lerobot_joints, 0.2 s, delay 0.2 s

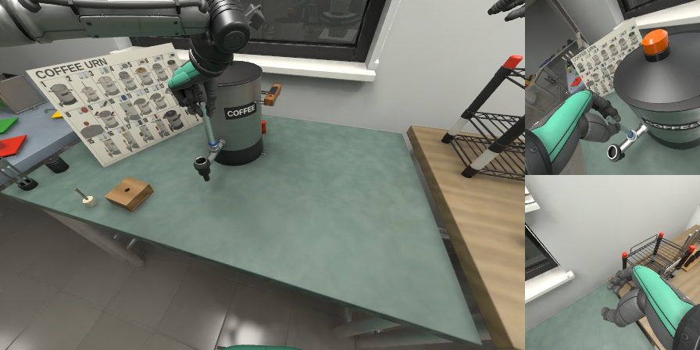R joints 151 66 -105 93 -104 83 -76, 622 -377 1135, 54 35 -77, 43 -90 -11, 35, tips 15 22 125, 24 71 126, 7 72 125, -10 40 66, -21 39 60. L joints 130 28 -105 91 71 -103 119, 620 152 955, 15 3 -99, -48 -87 -10, 1, tips 16 -40 124, 24 -54 125, 6 -57 126, -10 -43 56, -22 -42 51. Torso joints 135. Base. Head 2 30. Camera 209 3 1169, 69 3 -72, 3 -100 -1
{"right_j1.pos": 151.4, "right_j2.pos": 65.8, "right_j3.pos": -105.0, "right_j4.pos": 93.4, "right_j5.pos": -104.3, "right_j6.pos": 82.6, "right_j7.pos": -76.0, "right_grip.pos": 36, "right_thumb_x.pos": 14.7, "right_thumb_y.pos": 21.7, "right_thumb_z.pos": 124.7, "right_index_x.pos": 24.0, "right_index_y.pos": 71.2, "right_index_z.pos": 125.5, "right_middle_x.pos": 6.6, "right_middle_y.pos": 71.6, "right_middle_z.pos": 125.2, "right_ring_x.pos": -9.7, "right_ring_y.pos": 40.1, "right_ring_z.pos": 66.0, "right_little_x.pos": -21.1, "right_little_y.pos": 38.8, "right_little_z.pos": 59.5, "left_j1.pos": 130.3, "left_j2.pos": 27.9, "left_j3.pos": -105.1, "left_j4.pos": 91.0, "left_j5.pos": 71.2, "left_j6.pos": -103.0, "left_j7.pos": 119.4, "left_grip.pos": 1, "left_thumb_x.pos": 15.8, "left_thumb_y.pos": -39.6, "left_thumb_z.pos": 124.5, "left_index_x.pos": 23.9, "left_index_y.pos": -53.9, "left_index_z.pos": 124.8, "left_middle_x.pos": 6.1, "left_middle_y.pos": -57.4, "left_middle_z.pos": 125.8, "left_ring_x.pos": -10.0, "left_ring_y.pos": -42.6, "left_ring_z.pos": 56.2, "left_little_x.pos": -21.8, "left_little_y.pos": -42.0, "left_little_z.pos": 51.2, "t1.pos": 134.9, "forward.pos": 0.0, "left.pos": 0.0, "turn_left.pos": 0.0, "pan.pos": 2.0, "tilt.pos": 30.4}

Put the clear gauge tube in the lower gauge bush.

{"right_j1.pos": 151.4, "right_j2.pos": 65.7, "right_j3.pos": -105.0, "right_j4.pos": 93.2, "right_j5.pos": -104.2, "right_j6.pos": 82.6, "right_j7.pos": -76.0, "right_grip.pos": 36, "right_thumb_x.pos": 14.8, "right_thumb_y.pos": 21.8, "right_thumb_z.pos": 124.7, "right_index_x.pos": 24.0, "right_index_y.pos": 71.4, "right_index_z.pos": 125.6, "right_middle_x.pos": 6.5, "right_middle_y.pos": 71.6, "right_middle_z.pos": 125.1, "right_ring_x.pos": -10.2, "right_ring_y.pos": 40.6, "right_ring_z.pos": 65.6, "right_little_x.pos": -20.9, "right_little_y.pos": 38.8, "right_little_z.pos": 59.6, "left_j1.pos": 129.2, "left_j2.pos": 28.0, "left_j3.pos": -105.4, "left_j4.pos": 91.3, "left_j5.pos": 70.6, "left_j6.pos": -102.4, "left_j7.pos": 120.1, "left_grip.pos": 0, "left_thumb_x.pos": 14.9, "left_thumb_y.pos": -50.7, "left_thumb_z.pos": 120.5, "left_index_x.pos": 22.7, "left_index_y.pos": -49.7, "left_index_z.pos": 123.3, "left_middle_x.pos": 6.3, "left_middle_y.pos": -50.0, "left_middle_z.pos": 122.8, "left_ring_x.pos": -10.1, "left_ring_y.pos": -42.8, "left_ring_z.pos": 56.1, "left_little_x.pos": -21.0, "left_little_y.pos": -41.2, "left_little_z.pos": 51.9, "t1.pos": 134.6, "forward.pos": -0.1, "left.pos": 0.0, "turn_left.pos": 0.0, "pan.pos": 2.0, "tilt.pos": 30.4}
